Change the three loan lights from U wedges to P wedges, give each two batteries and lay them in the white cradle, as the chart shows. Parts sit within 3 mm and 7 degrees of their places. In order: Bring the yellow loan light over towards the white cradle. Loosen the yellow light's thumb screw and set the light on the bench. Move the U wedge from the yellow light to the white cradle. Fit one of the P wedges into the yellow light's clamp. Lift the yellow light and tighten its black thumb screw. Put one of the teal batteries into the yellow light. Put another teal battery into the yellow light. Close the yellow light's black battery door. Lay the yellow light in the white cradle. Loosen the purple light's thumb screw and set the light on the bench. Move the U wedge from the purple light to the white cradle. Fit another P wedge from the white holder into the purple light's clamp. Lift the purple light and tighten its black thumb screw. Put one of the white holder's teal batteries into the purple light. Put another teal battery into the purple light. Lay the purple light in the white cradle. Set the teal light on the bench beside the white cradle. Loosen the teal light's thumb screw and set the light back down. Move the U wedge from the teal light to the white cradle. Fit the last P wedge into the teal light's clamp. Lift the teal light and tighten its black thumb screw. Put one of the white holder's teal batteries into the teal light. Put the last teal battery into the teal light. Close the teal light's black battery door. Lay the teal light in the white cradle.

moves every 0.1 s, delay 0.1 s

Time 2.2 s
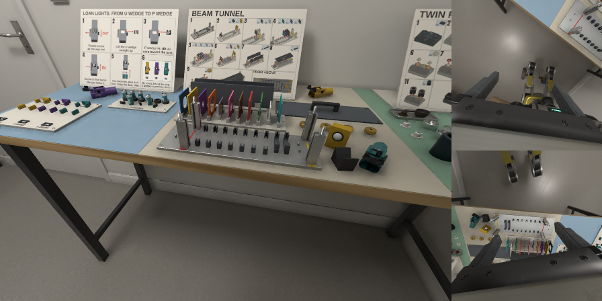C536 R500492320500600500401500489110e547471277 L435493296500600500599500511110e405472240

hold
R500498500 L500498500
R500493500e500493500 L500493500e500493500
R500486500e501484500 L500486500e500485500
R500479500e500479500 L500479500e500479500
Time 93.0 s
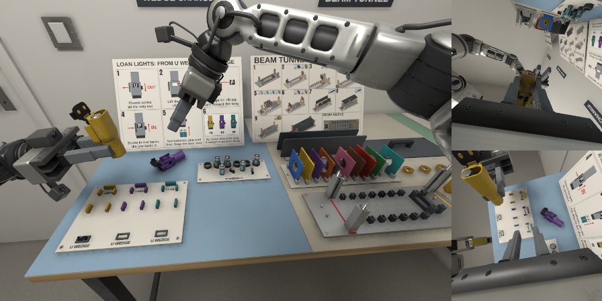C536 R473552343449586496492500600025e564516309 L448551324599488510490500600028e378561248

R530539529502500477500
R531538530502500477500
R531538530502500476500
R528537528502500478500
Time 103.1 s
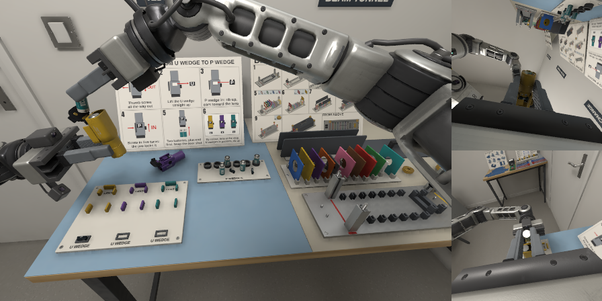C536 R441527325413548492491500600015e556522311 L448551324599488510490500600028e378561248

R499505500
hold
R498502499500500501500
R497501499500500503500
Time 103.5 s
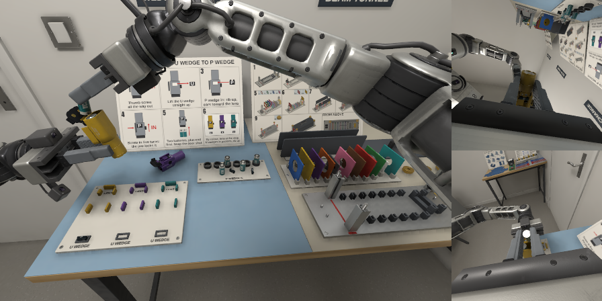C536 R441528326412548492491500600015e556522311 L448551324599488510490500600028e379561248

R499501500499500509500
R502500500498500515500
R505500501498500517500
R505499501498500516500
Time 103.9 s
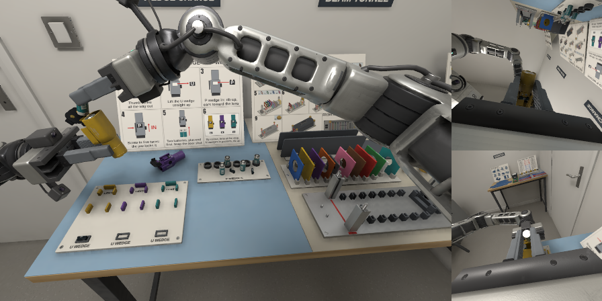C536 R441529326405530492491500600015e560532312 L448551324599488510490500600028e378561248

R505500501499500515500
R505501501499500512500
R504502500499500507500
R502502500
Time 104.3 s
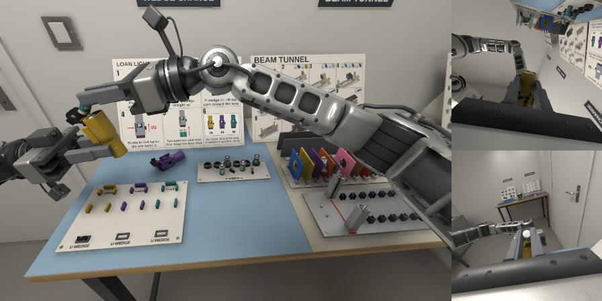C536 R443529326401513492492500600015e563544311 L449551324599489510490500600028e378561248

hold
R500502500
hold
hold
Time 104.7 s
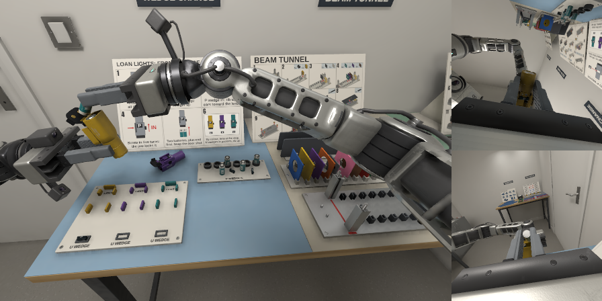C536 R443529326401513492491500600015e563544311 L449551324599489510490500600028e378561249

R496505499501502492500
R493508499502504487500
R495510499502503489500
R499510500
